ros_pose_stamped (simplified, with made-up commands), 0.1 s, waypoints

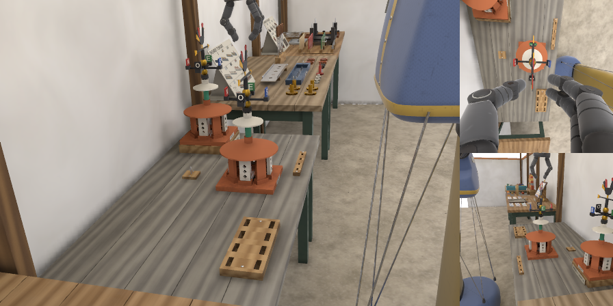R 589 -343 563, -6 2 -100, -99 10 6, 40, tips 0 -32 176, 15 31 178, -15 30 178. Base. Camera 327 1248 784, 19 -91 -38, -98 -18 -6
pose: {position: {x: 0.5891, y: -0.3430, z: 0.5633}, orientation: {x: 0.669, y: -0.743, z: -0.026, w: 0.017}}
gripper: {position: 0.0397}
thumb: {thumb_x: 0.0000, thumb_y: -0.0318, thumb_z: 0.1763}
index: {index_x: 0.0152, index_y: 0.0306, index_z: 0.1782}
middle: {middle_x: -0.0152, middle_y: 0.0302, middle_z: 0.1781}
base: {forward: 0.0000, left: 0.0000, turn_left: 0.000}

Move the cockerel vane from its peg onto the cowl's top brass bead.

pose: {position: {x: 0.5867, y: -0.3219, z: 0.5734}, orientation: {x: 0.669, y: -0.742, z: -0.027, w: 0.019}}
thumb: {thumb_x: 0.0000, thumb_y: -0.0314, thumb_z: 0.1762}
index: {index_x: 0.0152, index_y: 0.0309, index_z: 0.1781}
middle: {middle_x: -0.0152, middle_y: 0.0295, middle_z: 0.1780}
base: {forward: 0.0001, left: 0.0000, turn_left: 0.000}
